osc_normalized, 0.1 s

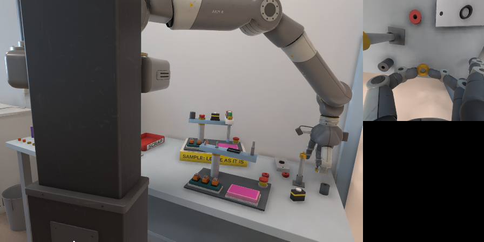R 400 -626 47, 3 -1 -100, 99 -15 3, 22, tips 0 -25 158, 30 113 167, 0 20 160, -30 107 170. Base. Camera -499 -290 385, 95 22 -21, 23 -97 4

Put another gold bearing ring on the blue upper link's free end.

[0.000, 0.000, 0.000, 0.000, 0.000, 0.000, 0.92, 0.000, 0.000, 0.000, 0.000, -0.016, 0.013, 0.000, -0.007, 0.000, 0.000, -0.014, 0.007, 0.000, 0.000, 0.000]
